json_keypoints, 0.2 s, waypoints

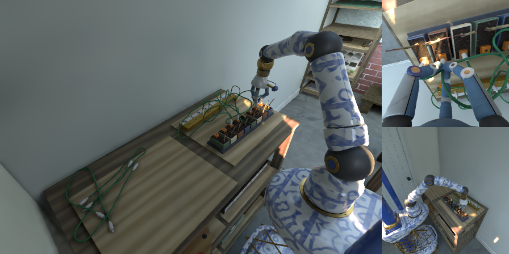R 513 -319 955, 5 -2 -100, 71 71 3, 1, tips 0 -15 147, 6 0 146, -3 4 147. Base. Camera 99 584 1537, 55 -55 -63, -72 -69 -3
{"arm": {"points": [506.7, -317.3, 1074.7, 505.8, -326.6, 954.6, 520.5, -312.0, 955.1], "thumb": [0.0, -14.5, 146.6], "index": [5.7, -0.3, 146.5], "middle": [-2.9, 4.1, 146.6]}, "base": [0.0, 0.0, 0.000]}

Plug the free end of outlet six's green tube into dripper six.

{"arm": {"points": [508.5, -318.1, 1071.2, 507.7, -327.3, 951.1, 522.2, -312.8, 951.6], "thumb": [0.0, -6.9, 143.2], "index": [-5.7, -3.9, 140.1], "middle": [6.1, -3.8, 140.2]}}
